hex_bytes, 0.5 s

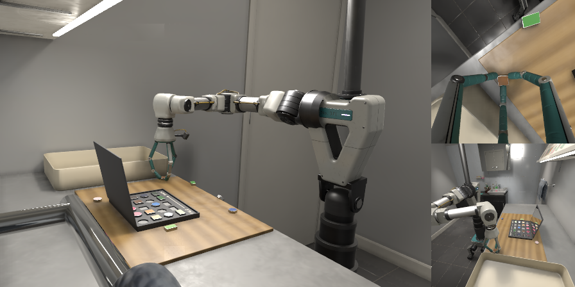R -187 367 1218, 0 100 0, -50 0 -86, 25, tips 0 -20 199, 16 9 199, -16 9 199. Base. Camera 1228, 1 18 98, 100 -4 0

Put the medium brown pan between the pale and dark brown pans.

8568A87818038067A9F23800800800800800800800800800800800800
